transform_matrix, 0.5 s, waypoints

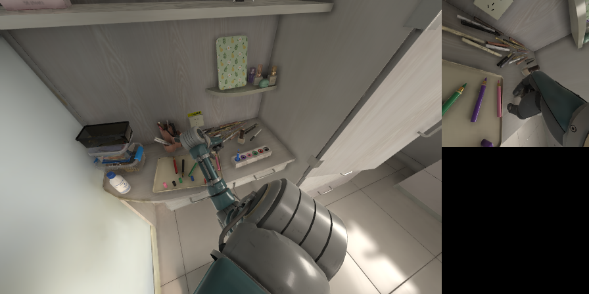R 409 -428 86, -27 -7 -96, 27 -96 0, 12, tips 15 28 125, 15 66 126, 6 43 74, -10 40 66, -21 39 60. Base. Head -53 47. Camera 100 -67 655, 41 -54 -74, -80 -60 0
matrix: 0.926 0.267 -0.266 0.409 0.257 -0.964 -0.072 -0.428 -0.275 -0.002 -0.961 0.086; gripper: 0.012; thumb: 0.015 0.028 0.125; index: 0.015 0.066 0.126; middle: 0.006 0.043 0.074; ring: -0.010 0.040 0.066; little: -0.021 0.039 0.060
base: 0.000 0.000 0.000
head: -0.924 0.825

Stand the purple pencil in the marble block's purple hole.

matrix: 0.915 -0.341 -0.215 0.439 -0.333 -0.940 0.075 -0.419 -0.228 0.003 -0.974 0.081; thumb: 0.015 0.027 0.125; ring: -0.010 0.040 0.065; little: -0.021 0.039 0.059
